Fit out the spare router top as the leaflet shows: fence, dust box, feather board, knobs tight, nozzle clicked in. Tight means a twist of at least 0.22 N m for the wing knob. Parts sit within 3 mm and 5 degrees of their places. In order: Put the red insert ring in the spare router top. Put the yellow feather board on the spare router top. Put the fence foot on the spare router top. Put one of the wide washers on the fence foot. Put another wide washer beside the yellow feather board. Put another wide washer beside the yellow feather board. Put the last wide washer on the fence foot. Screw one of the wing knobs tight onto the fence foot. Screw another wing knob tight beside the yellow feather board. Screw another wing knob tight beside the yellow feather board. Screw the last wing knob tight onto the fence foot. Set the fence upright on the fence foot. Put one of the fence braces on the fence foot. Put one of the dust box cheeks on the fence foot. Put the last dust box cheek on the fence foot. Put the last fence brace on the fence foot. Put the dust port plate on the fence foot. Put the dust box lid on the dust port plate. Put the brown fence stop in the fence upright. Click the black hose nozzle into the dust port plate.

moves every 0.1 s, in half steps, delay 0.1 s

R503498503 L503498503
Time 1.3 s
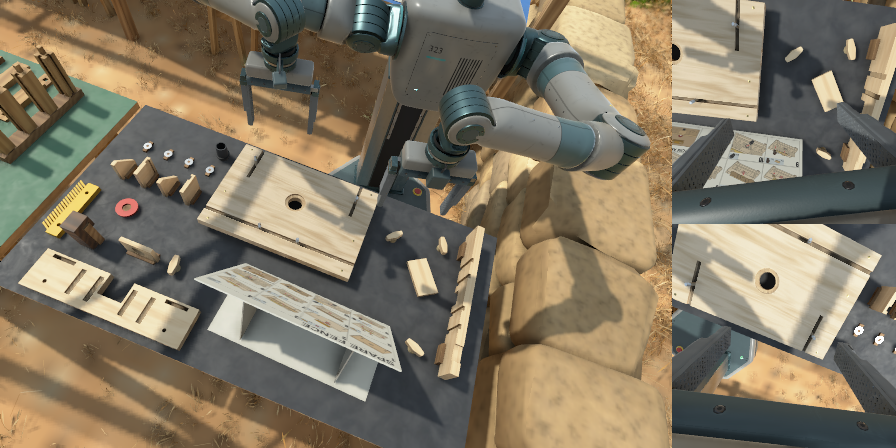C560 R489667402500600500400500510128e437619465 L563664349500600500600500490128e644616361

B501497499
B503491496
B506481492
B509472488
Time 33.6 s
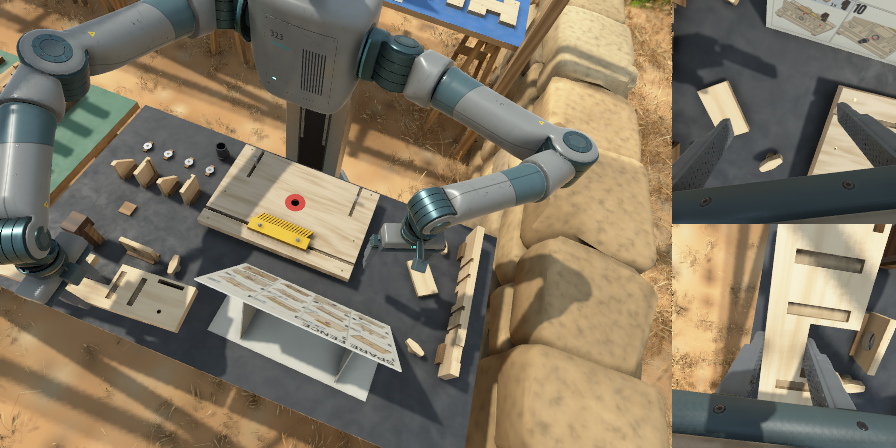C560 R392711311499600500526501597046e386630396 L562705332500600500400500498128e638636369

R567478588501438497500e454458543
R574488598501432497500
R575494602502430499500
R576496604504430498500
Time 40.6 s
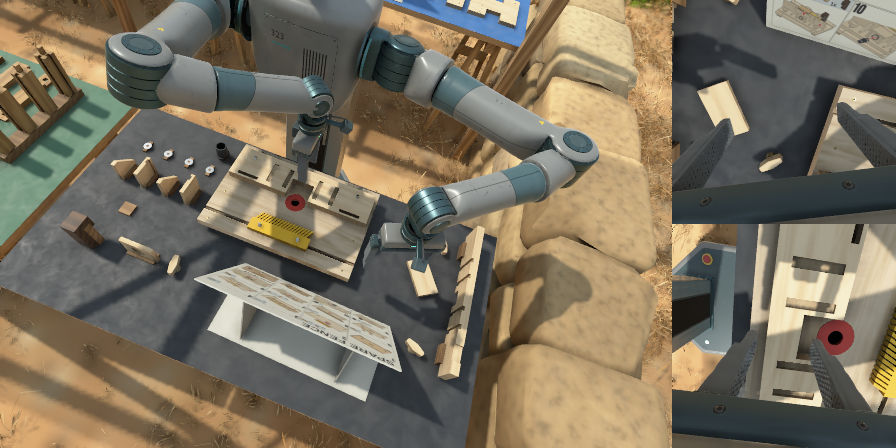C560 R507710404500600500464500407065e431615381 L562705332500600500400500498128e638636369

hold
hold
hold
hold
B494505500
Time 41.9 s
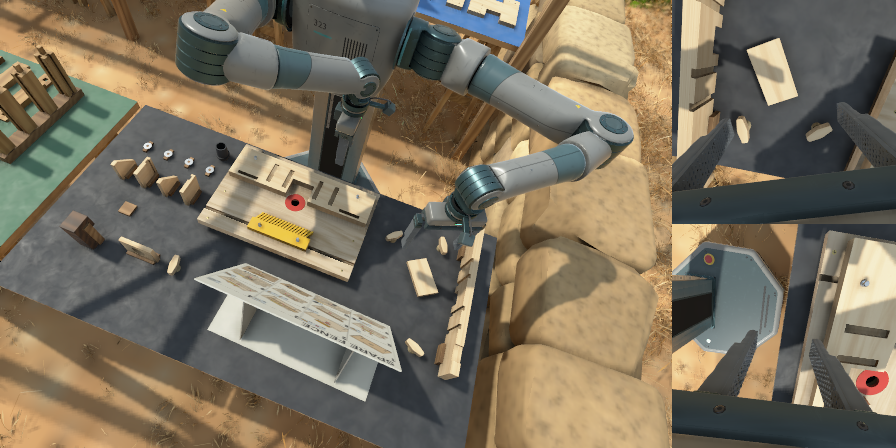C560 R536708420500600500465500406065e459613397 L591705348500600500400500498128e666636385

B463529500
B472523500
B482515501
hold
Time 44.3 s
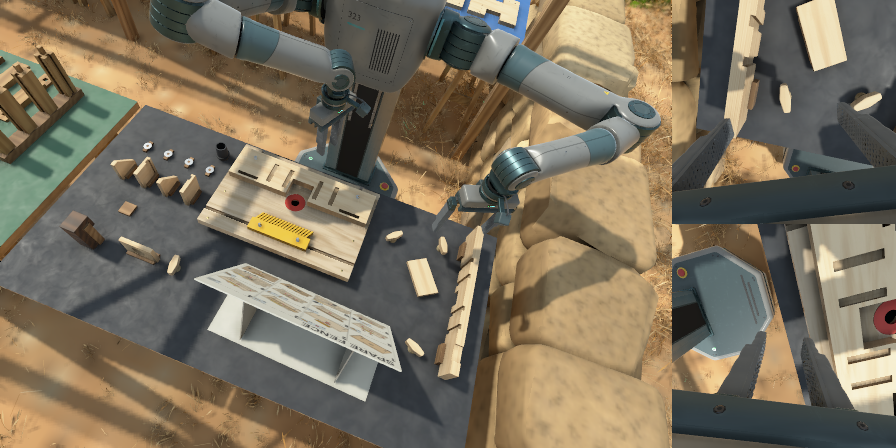C560 R518708422501600500428501430044e437614425 L610705360500600500400500498128e686636397

R336510474499554503500
R335510481499554503500e380522621
R334512488501554502500e389520628
R333510495498554501500e403522633
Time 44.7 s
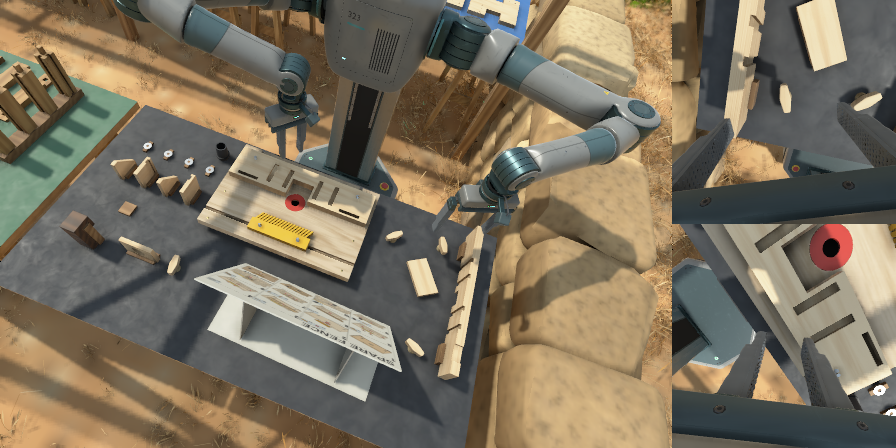C560 R492710417501600500411501454044e415617444 L610705360500600500400500498128e686636397

R333510504498554501500e411526638
R333510511499554503500e420528638
R334510517501554502500e431530637
R333510520501554502500e441534635
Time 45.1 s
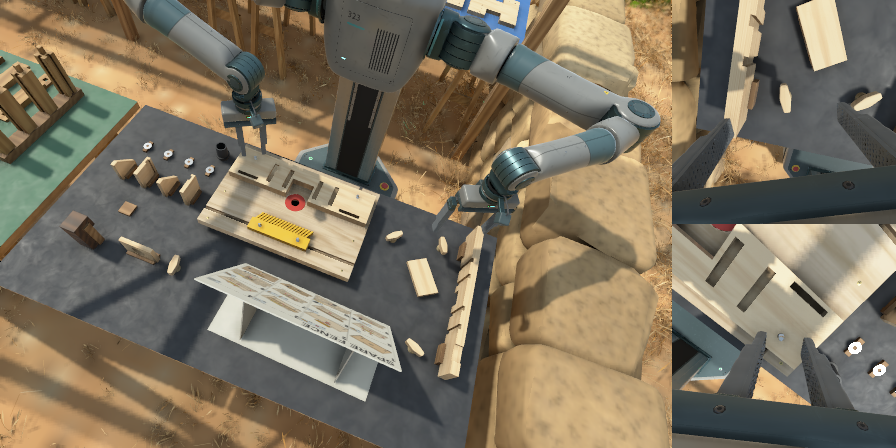C560 R465712417501600500402501483044e399621466 L610705360500600500400500498128e686636397

R333512520501554502500e451534628
R335512519501554502500e463528616
R344518519501552502500
R358526517499546503500
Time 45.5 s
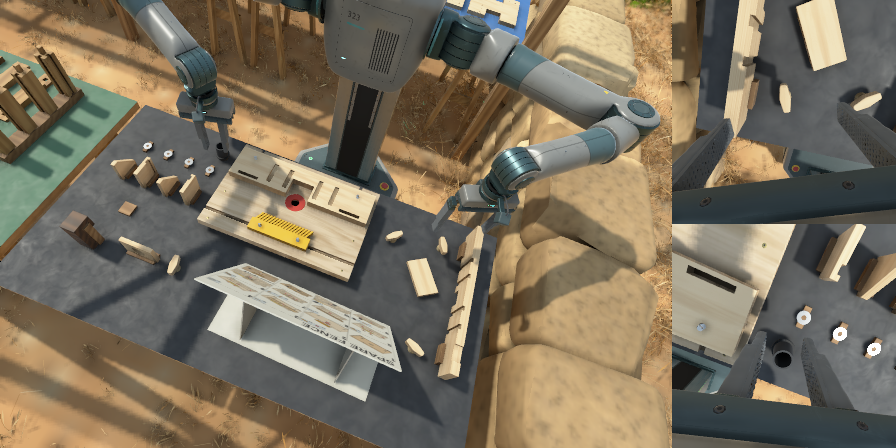C560 R439714420501600500401501513044e391626488 L610705360500600500400500498128e686636397

R394548514499534503500
R432568509499522503500
R465570505
R486558502
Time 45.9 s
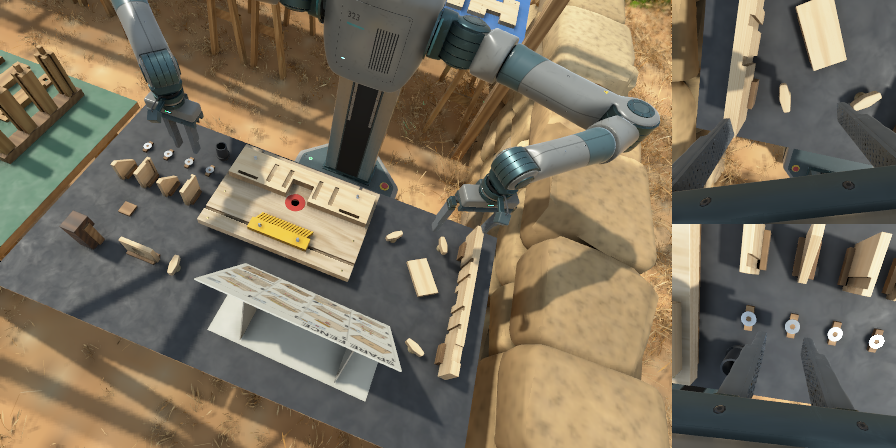C560 R420720422501600500406501533044e388632499 L610705360500600500400500498128e686636397

R496536500
hold
hold
hold
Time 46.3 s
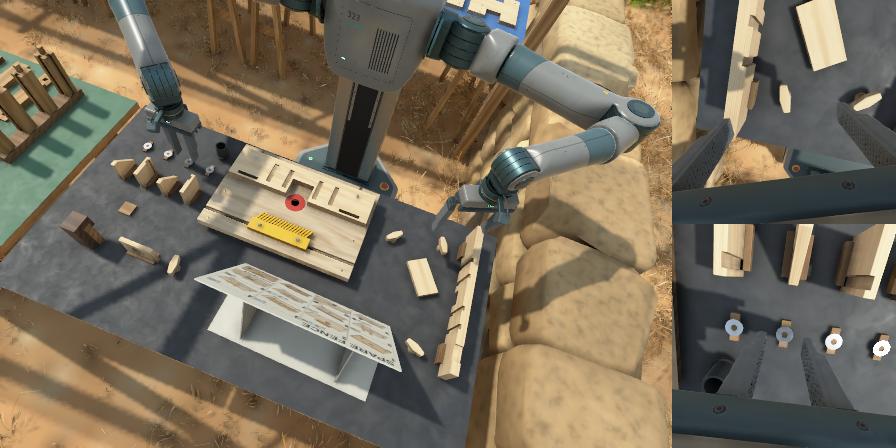C560 R418728422500600500406500535044e388635498 L610705360500600500400500498128e686636397

R501498502
hold
R501500502e501496493
R499516503e502498490
R498534501
R498538501
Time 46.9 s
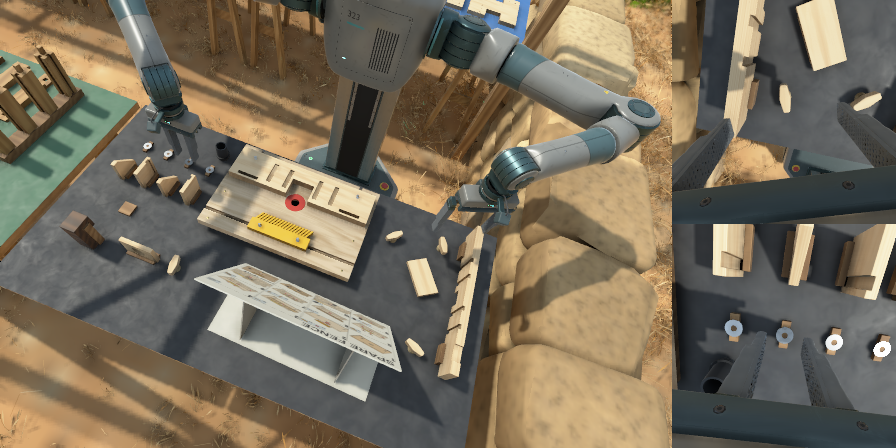C560 R418729422500600500406500535044e388634498 L610705360500600500400500498128e686636397

R500532500
R501524502
R501518502
R501510502
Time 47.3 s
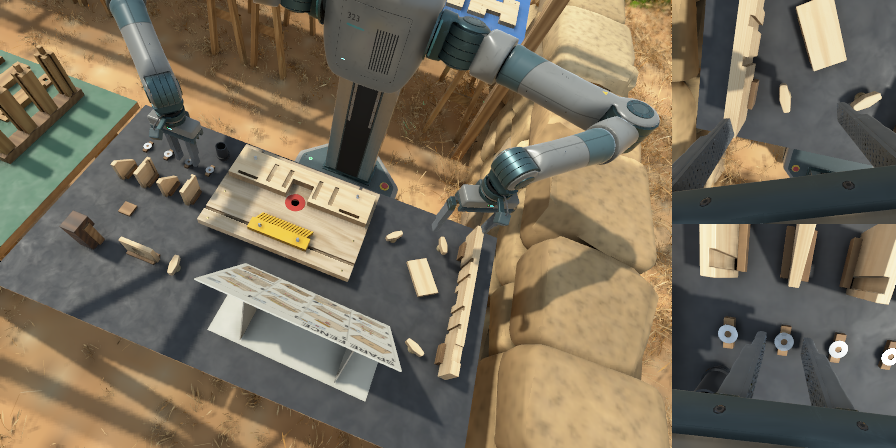C560 R418734422500600500406500535044e388636496 L610705360500600500400500498128e686636397

hold
hold
R501498502500500500460
R501498502500500500460
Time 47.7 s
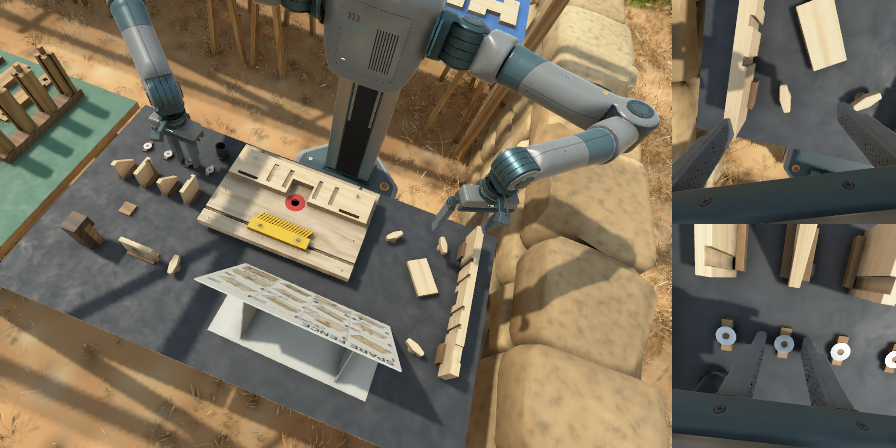C560 R418736422500600500406500535044e388637496 L610705360500600500400500498128e686636397

R501498502500500500460
hold
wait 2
R501478502
R507456501
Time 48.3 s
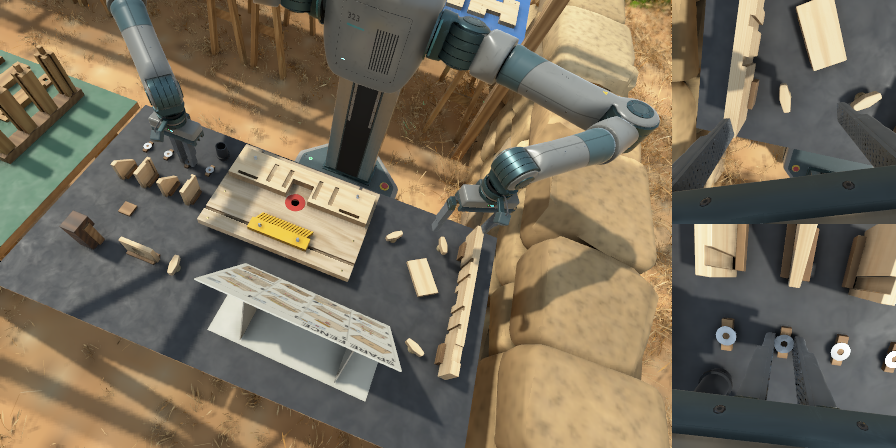C560 R418736422500600500406500535023e388637496 L610705360500600500400500498128e686636397

R537436499
R573430497
R609430494e514460445
R631432493e519456427
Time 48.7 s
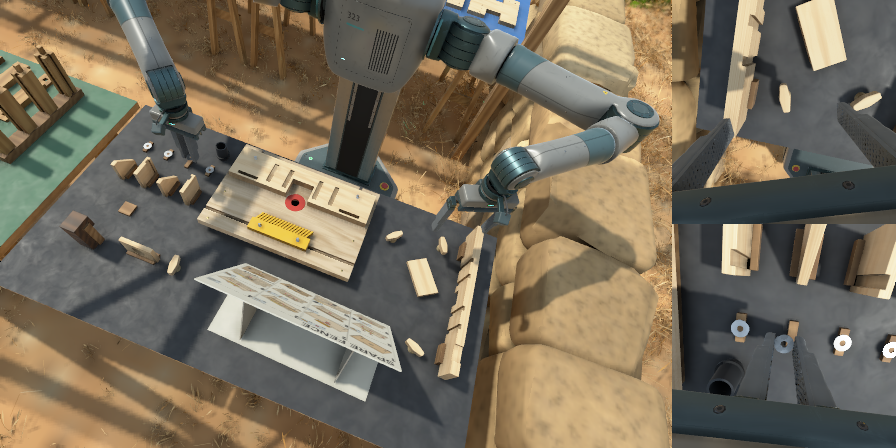C560 R422728422500600499406500535023e389634496 L610705360501600500400501498128e686636397

R643434491e527452410
R648436491e534454401
R649436493e542450395
R647440494e551448391
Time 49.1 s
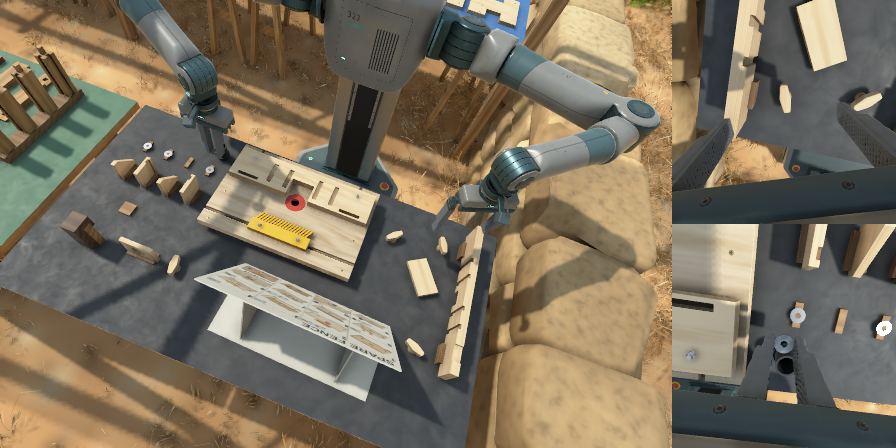C560 R444717420499600500406499535023e392627483 L610705360501600500400501498128e686636397

R632454494e549456400
R610472496e546468413
R572488498
hold
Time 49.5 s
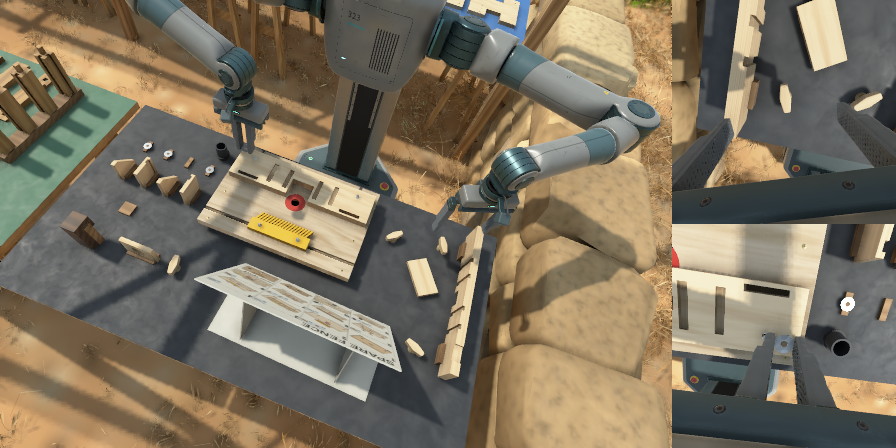C560 R465710418499600500406499535023e400619467 L610705360500600500400500498128e686636397

hold
R503498503
hold
hold
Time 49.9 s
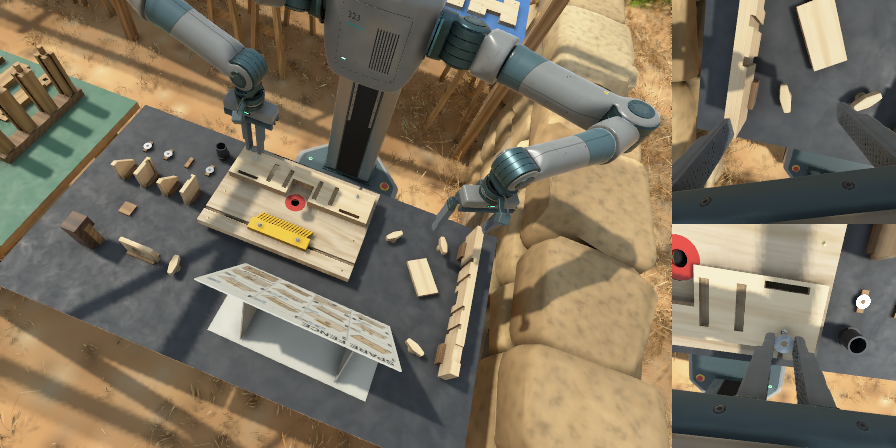C560 R470709418500600500406500535023e402618463 L610705360500600500400500498128e686636397

R498512501
R498524501
R496534502
R498538501
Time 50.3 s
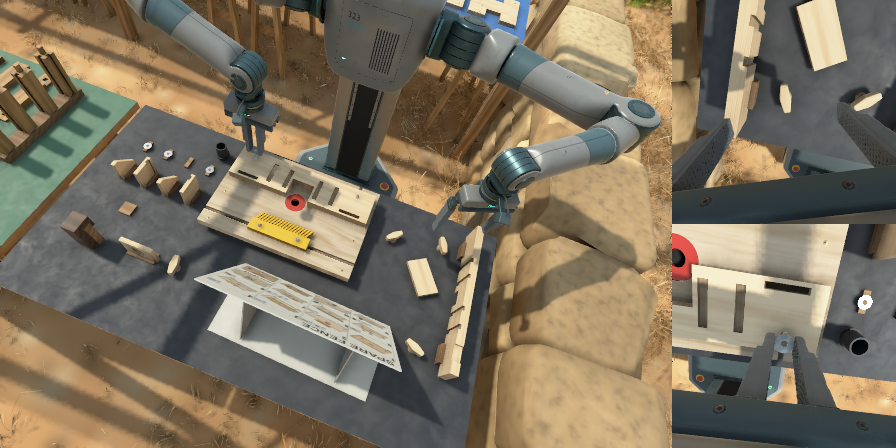C560 R470711417500600500406500535023e402619462 L610705360500600500400500498128e686636397

R499532503
R499526503
R499522503
R499520503
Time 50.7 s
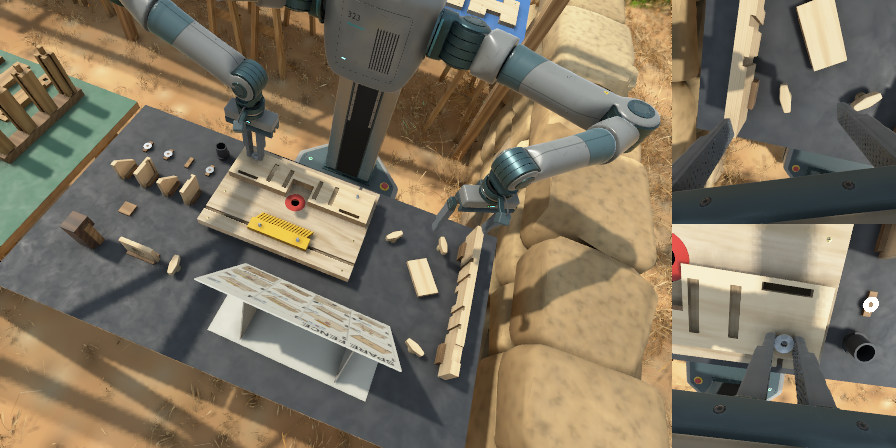C560 R470717418500600500406500535023e402623461 L610705360500600500400500498128e686636397

hold
hold
hold
hold
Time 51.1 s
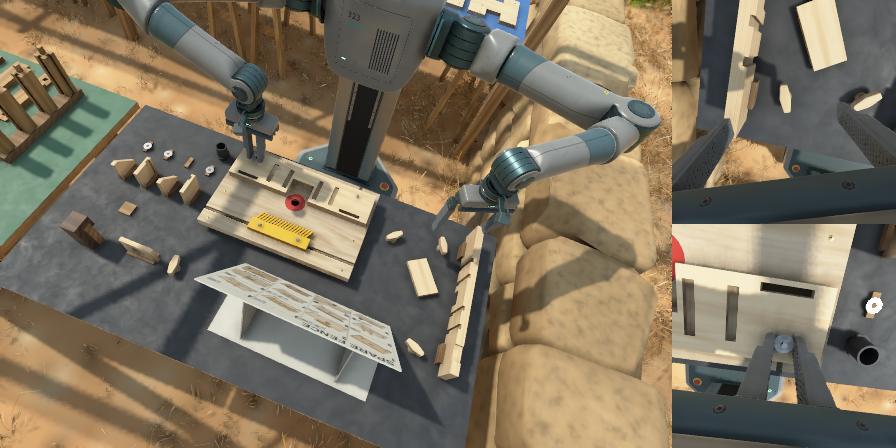C560 R470719417500600500406500535023e401624461 L610705360500600500400500498128e686636397

R499500503500500500519
hold
hold
hold
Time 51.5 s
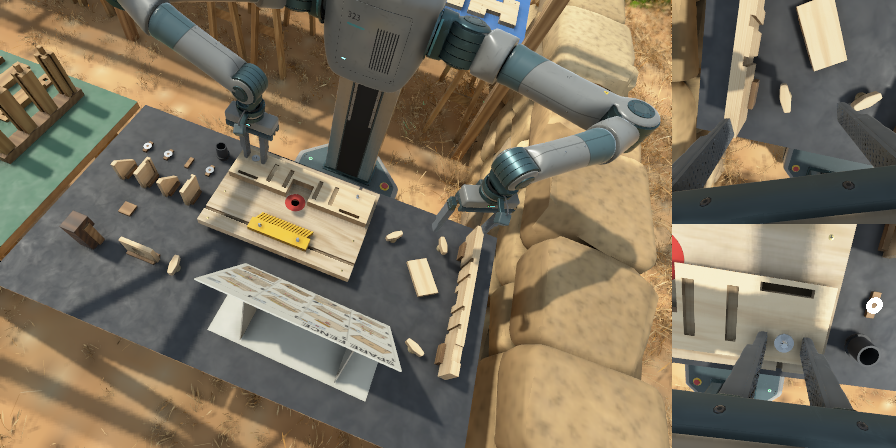C560 R470719418500600500406500535042e401625461 L610705360500600500400500498128e686636397

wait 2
R501482502
R499466503
R486448504e492468526
R468442508e486468542
R430458515e465484578
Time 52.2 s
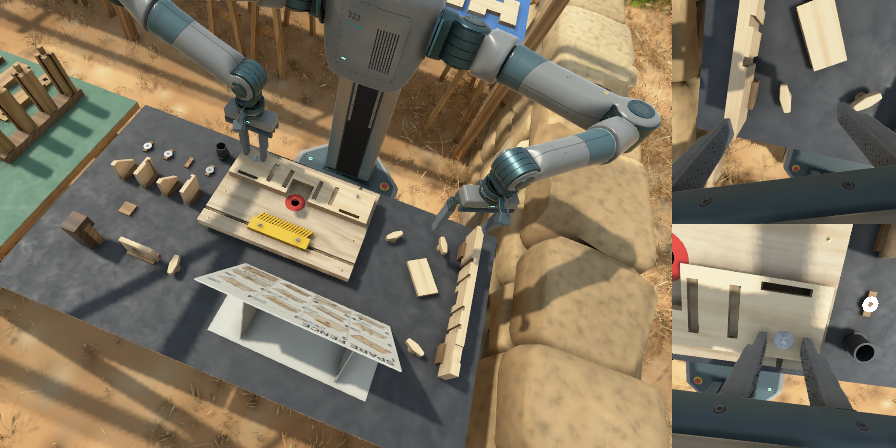C560 R469715418500600500406500535042e401622462 L610705360500600500400500498128e686636397

R394486523e453510603
R364510530e445530624
R350524532500502500503e449542629
R345528532e458544625
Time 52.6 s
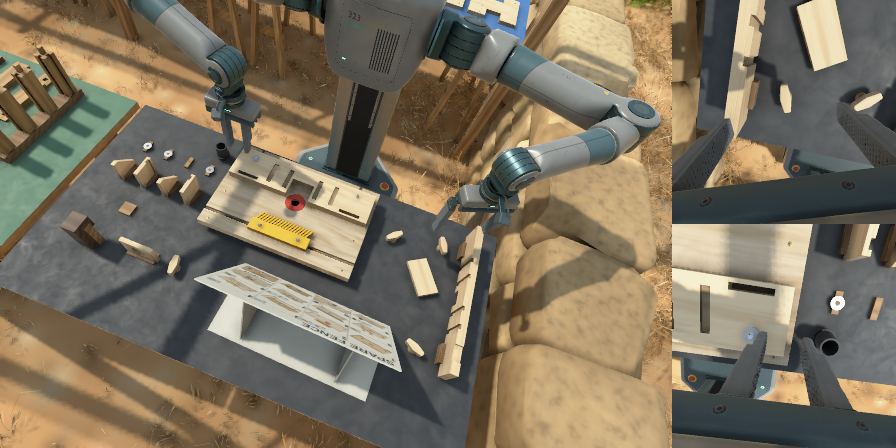C560 R455711420500600500406500535042e395622477 L610705360500600500400500498128e686636397

R344530534e466544621
R344530534e475542613
R341530533e482536605
R341532533
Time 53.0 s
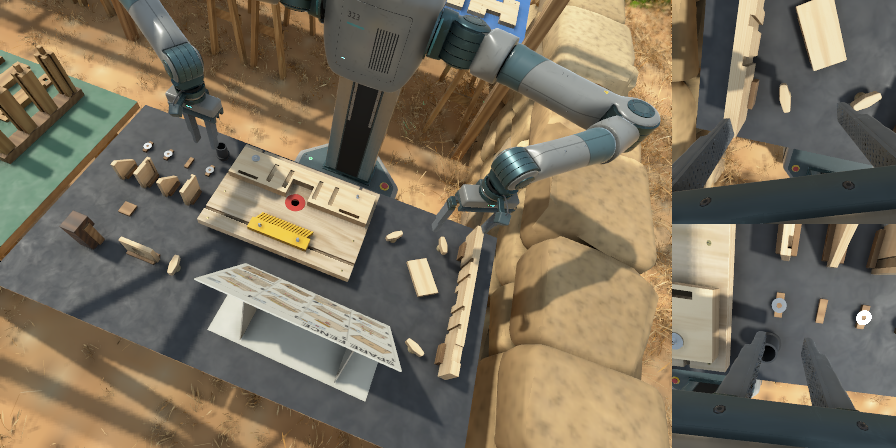C560 R431716425501600500407501536045e389629497 L610705360500600500400500498128e686636397

R343532533
R344532534
R346532533
R366536529e499518536
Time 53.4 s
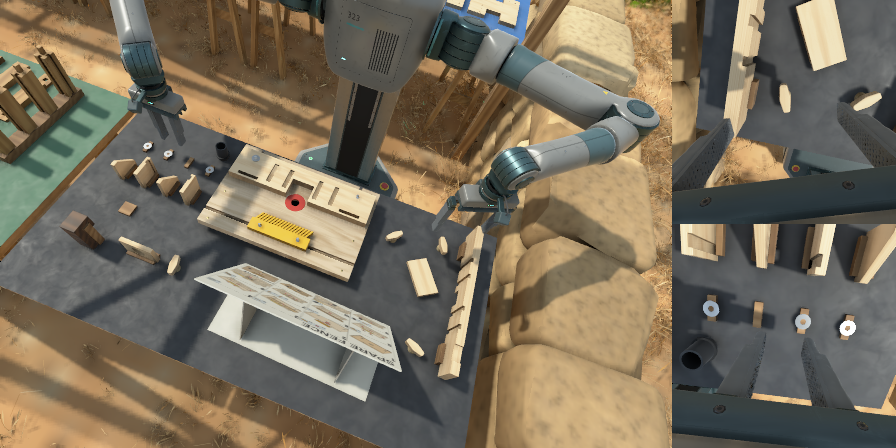C560 R406721430501600500407501536045e388635512 L610705360500600500400500498128e686636397

R392540523
R432532516
R466518507
hold
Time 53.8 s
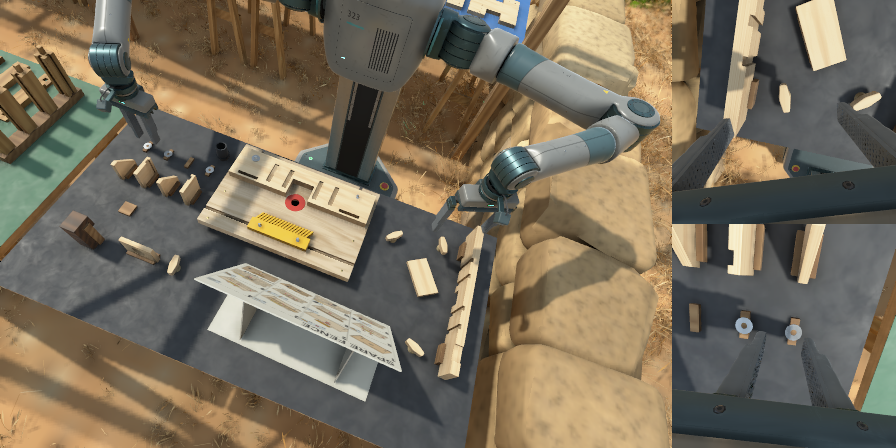C560 R387727435501600500407501536045e387638517 L610705360501600500400501498128e686636397

hold
hold
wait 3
R502498499
hold
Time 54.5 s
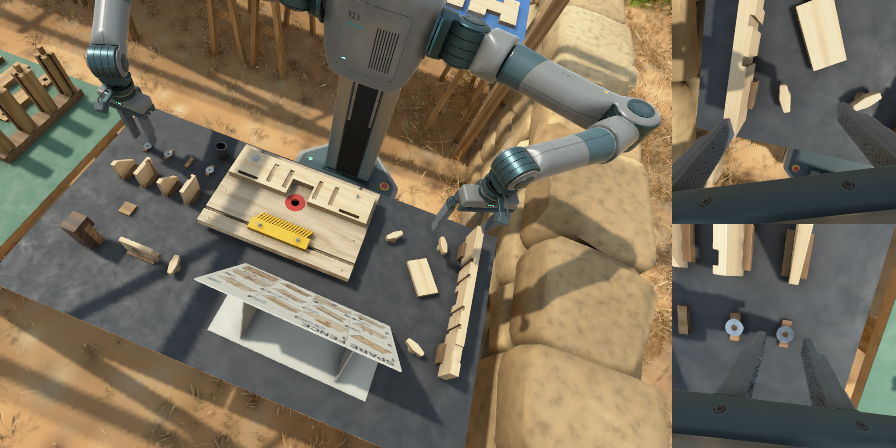C560 R385728435500600500407500536045e387638517 L610705360501600500400501498128e686636397

hold
hold
R500518500
R497534499
R497540499
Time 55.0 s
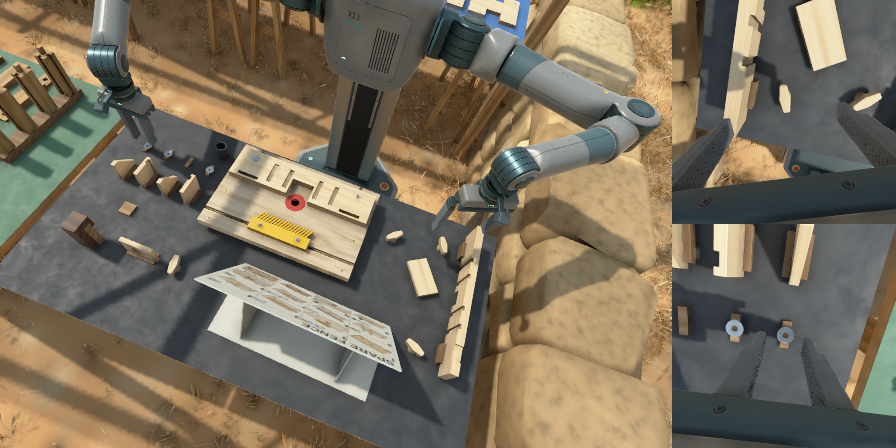C560 R386728435500600500407500536045e387638517 L610705360501600500400501498128e686636397

R498532501
R501524502
R501516502
hold
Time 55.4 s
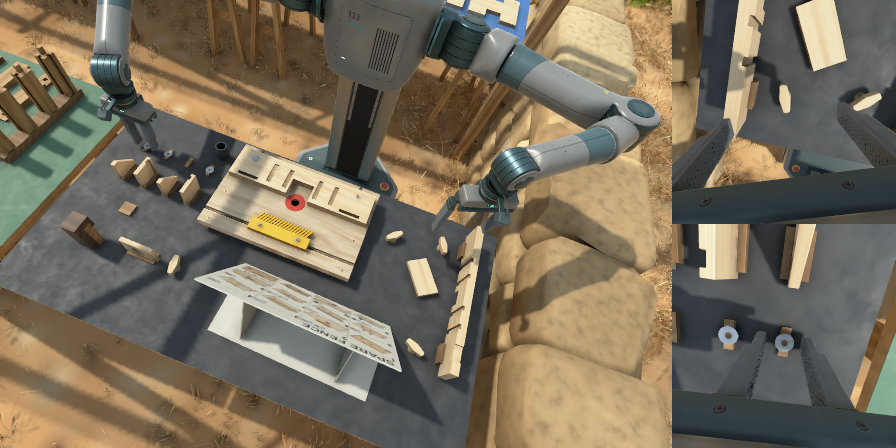C560 R385734434500600500407500536045e387639515 L610705360501600500400501498128e686636397

R501504502
hold
hold
R501498502500498500460
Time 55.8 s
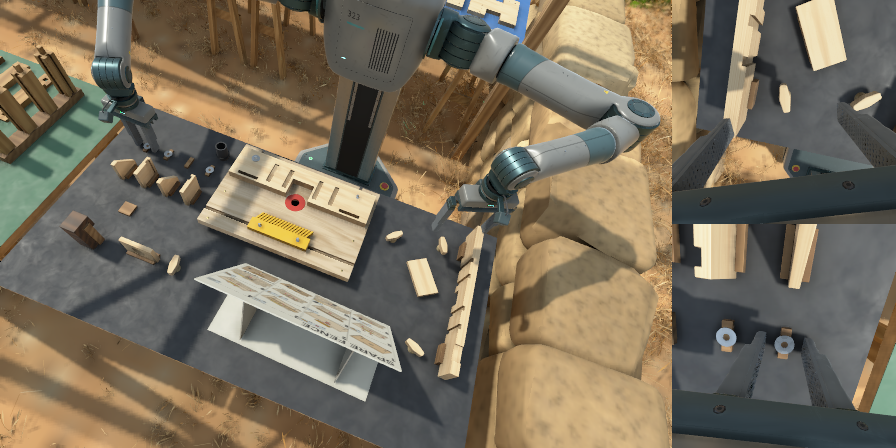C560 R385736434500600500407500536045e387640515 L610705360501600500400501498128e686636397

R501498502500498500460
R501498502500500500473
hold
hold
hold
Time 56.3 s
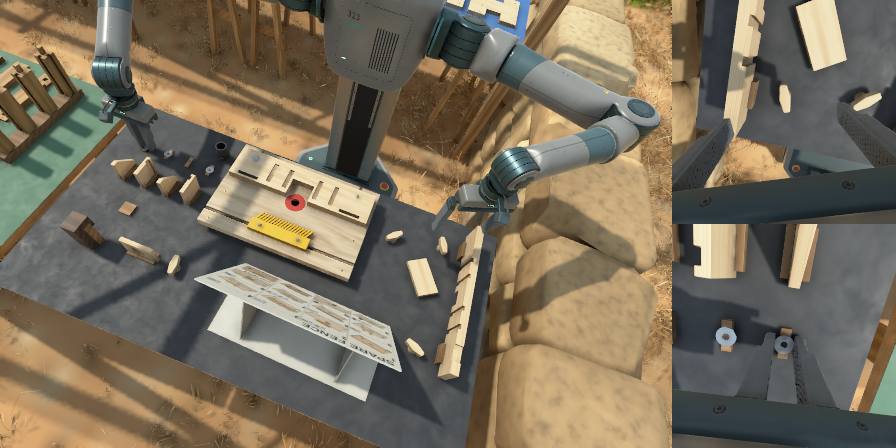C560 R385736435500600500407500536023e387640515 L610705360501600500400501498128e686636397

R504474500
R514452496
R547440478
R586444463e501472460
R624454443e503468426
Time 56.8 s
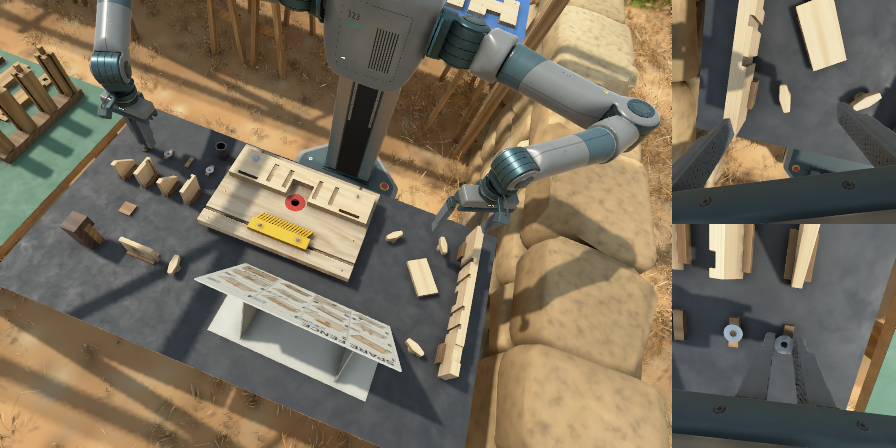C560 R387731434500600500407500536023e387639516 L610705360501600500400501498128e686636397

R644462436e507466404
R655466431e512464391
R659468429e517466380
R657470425e526466369
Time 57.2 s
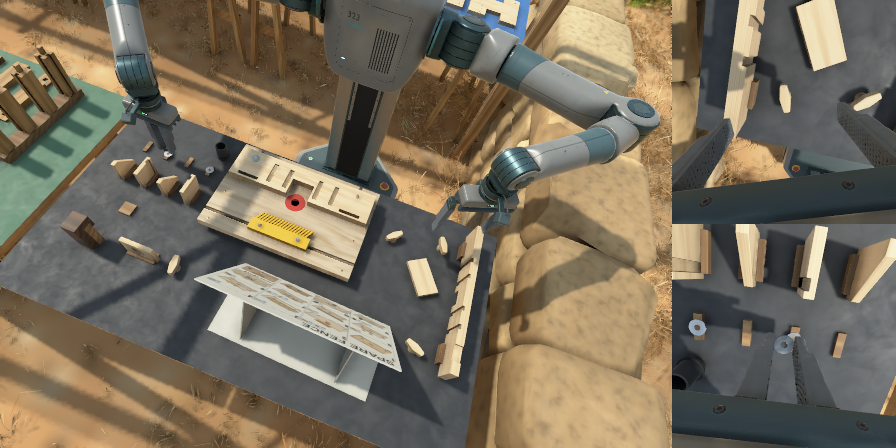C560 R407724423499600500407499536023e388633503 L610705360501600500400501498128e686636397

R654470418e535464361
R649472412e548466350
R643470404e558468348
R636470393e568472347
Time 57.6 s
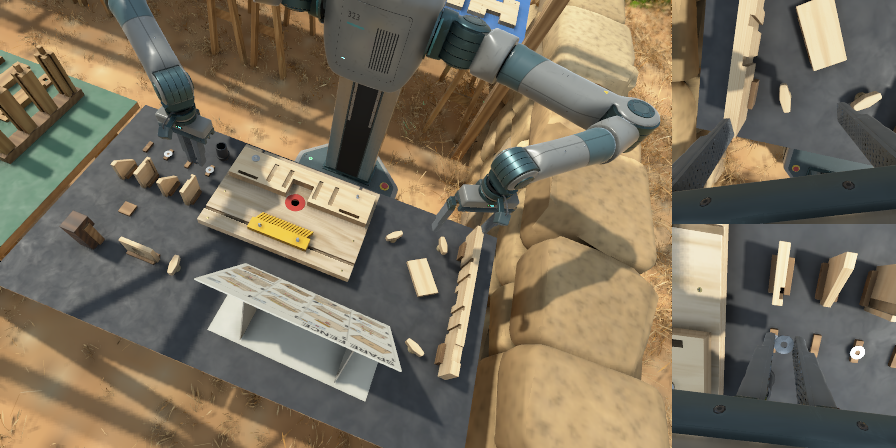C560 R432720410499600500407499536023e392628481 L610705360501600500400501498128e686636397

R631470387e578476350
R625470379e589478353
R620468374
R617470371
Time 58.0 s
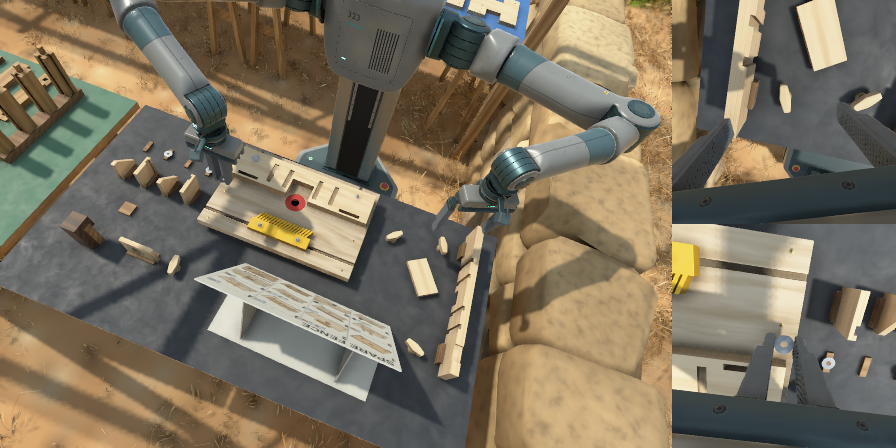C560 R450716395500600501407499536023e404623457 L610705360501600500400501498128e686636397

R613472373
R602482387
R588494404
R557502438
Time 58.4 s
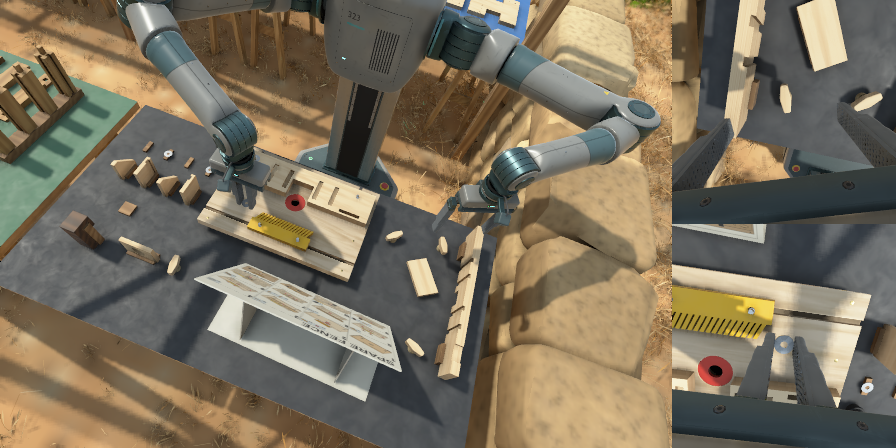C560 R470711371500600501407499536023e420622436 L610705360501600500400501498128e686636397

R530502469
Re515498489
hold
hold
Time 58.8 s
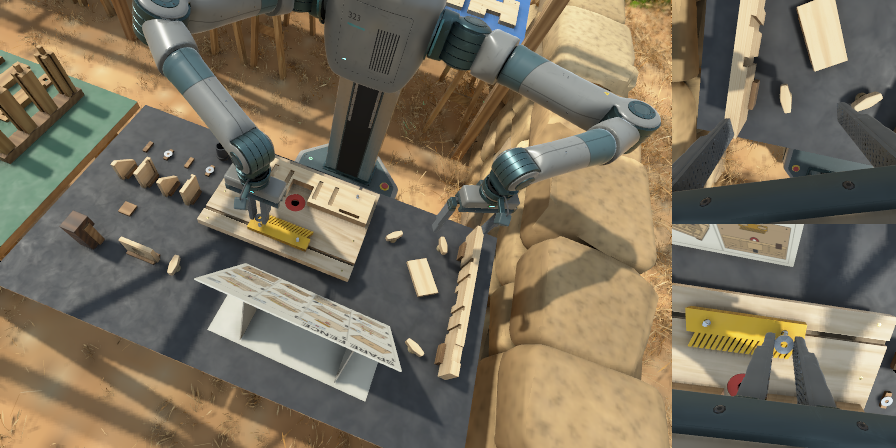C560 R478711363500600501407500536023e427623429 L610705360500600500400500498128e686636397

hold
R498510501
R498524501
R498534501
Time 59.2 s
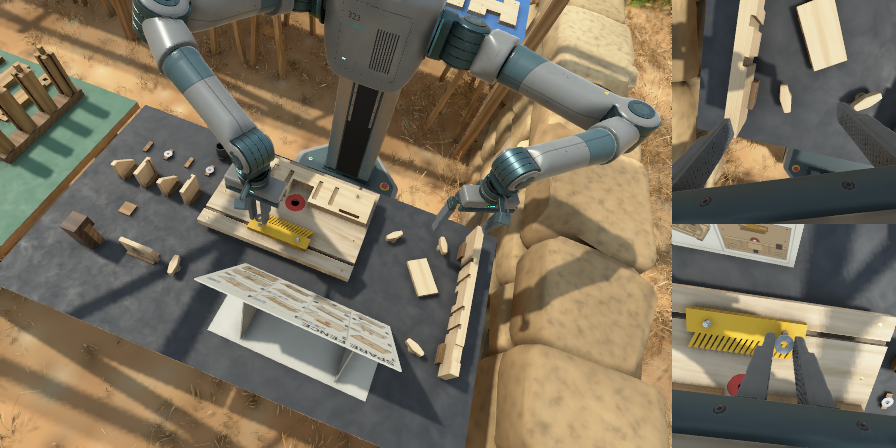C560 R478712363500600500407500536023e428623429 L610705360500600500400500498128e686636397

R498538501
R499532503
R497526503
R499520503
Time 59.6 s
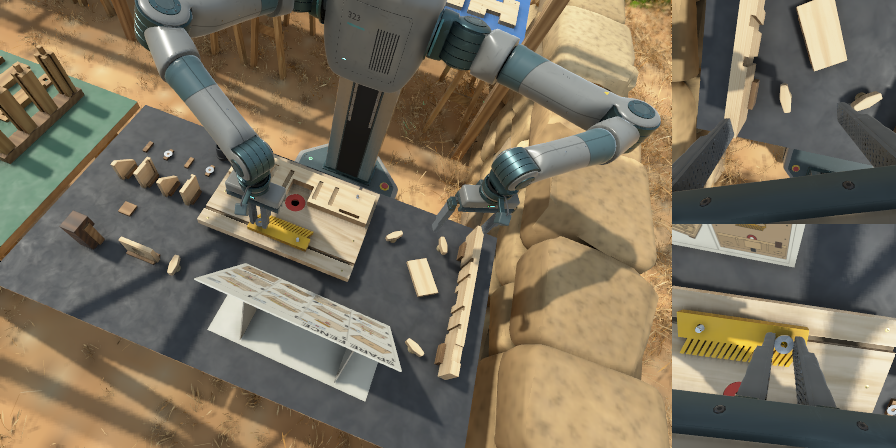C560 R477718363500600500407500536023e428626428 L610705360500600500400500498128e686636397

R499518503
hold
hold
hold
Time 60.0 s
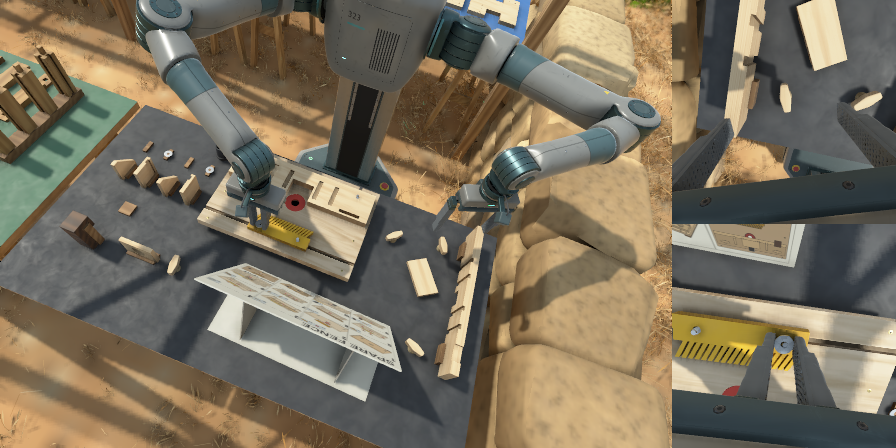C560 R477719363500600500407500536023e428627428 L610705360500600500400500498128e686636397

R499504503
R499494503
R499476503
R499458503
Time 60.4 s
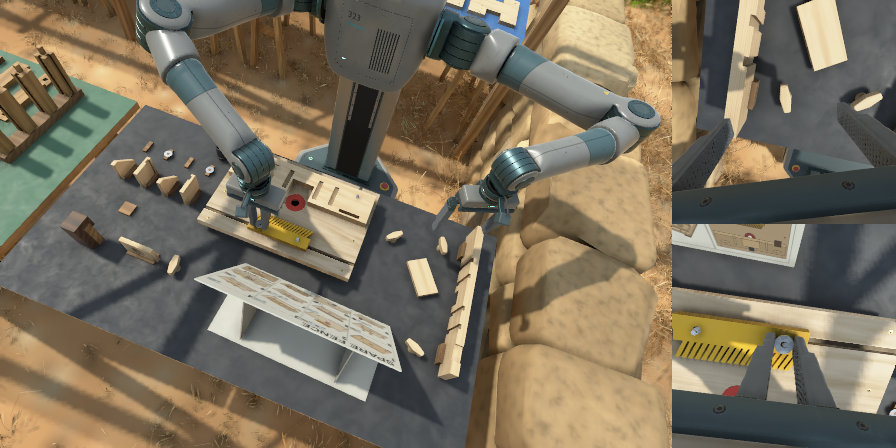C560 R477719363500600500407500536023e428627428 L610705360500600500400500498128e686636397

R500450504
R500456504
R500472504
R499486503
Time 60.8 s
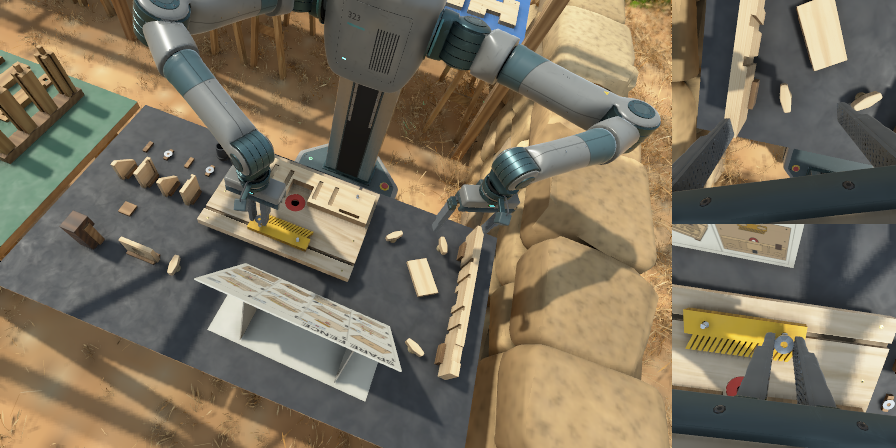C560 R477712363500600500407500536023e428624429 L610705360500600500400500498128e686636397

hold
hold
hold
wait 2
R497498503
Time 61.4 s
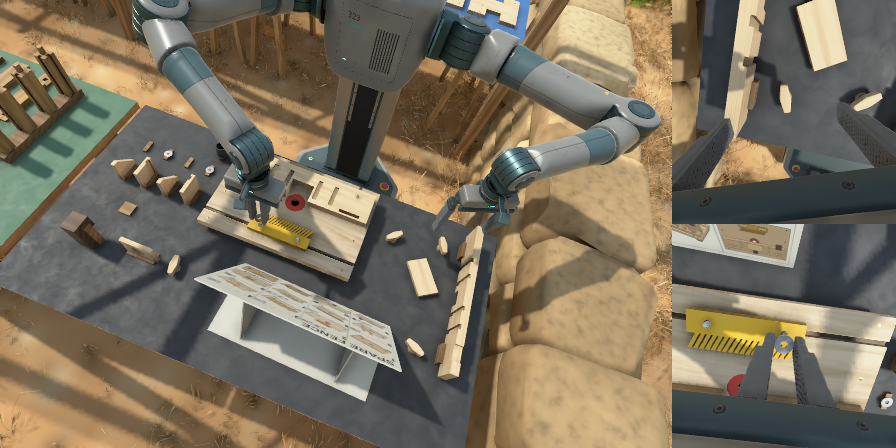C560 R477711363500600500407500536023e428623429 L610705360500600500400500498128e686636397

R495498504
hold
hold
hold
hold
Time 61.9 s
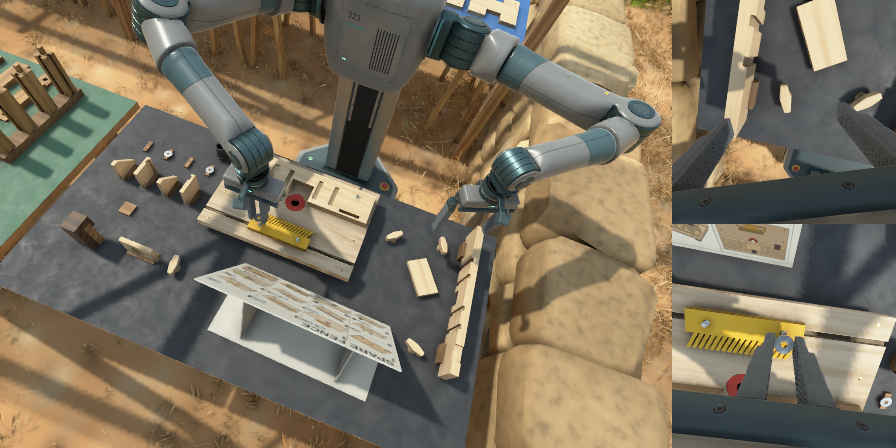C560 R477711363500600500407500536023e427623430 L610705360500600500400500498128e686636397

R499512503
R499524503
R499536503
R501538502e505522491
R501534502e506514493
